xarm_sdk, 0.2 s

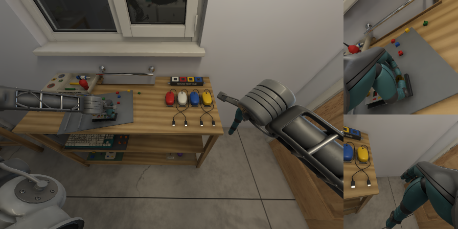R 578 39 236, 0 0 -100, 100 0 0, 96, tips 15 -12 123, 21 106 124, 4 106 125, -13 107 122. L 338 607 28, 0 0 -100, -58 -81 0, 5, tips 18 -32 107, 18 -59 108, 7 -45 63, -10 -43 56. Camera 216 49 626, 46 40 -80, 66 -76 0
right.set_servo_cartesian([577.9, 39.1, 235.7, -179.9, 0.0, 90.0])
right.set_gripper_position(850)
right.move_thumb(14.9, -12.0, 123.1)
right.move_index(21.1, 105.6, 124.2)
right.move_middle(3.9, 106.3, 125.3)
right.move_ring(-12.5, 106.7, 121.6)
left.set_servo_cartesian([338.3, 606.6, 28.3, 179.9, -0.1, -35.6])
left.set_gripper_position(46)
left.move_thumb(18.5, -31.8, 106.7)
left.move_index(18.1, -59.0, 108.3)
left.move_middle(6.8, -45.0, 62.8)
left.move_ring(-10.1, -42.8, 56.0)

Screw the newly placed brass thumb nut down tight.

right.set_servo_cartesian([578.1, 39.3, 236.0, -180.0, 0.0, 90.1])
left.set_servo_cartesian([338.5, 607.9, 28.3, 179.9, -0.6, -66.1])
left.set_gripper_position(0)
left.move_thumb(17.4, -36.7, 104.0)
left.move_index(19.3, -51.7, 104.7)
left.move_middle(6.8, -45.0, 62.7)
left.move_ring(-10.1, -42.1, 56.6)
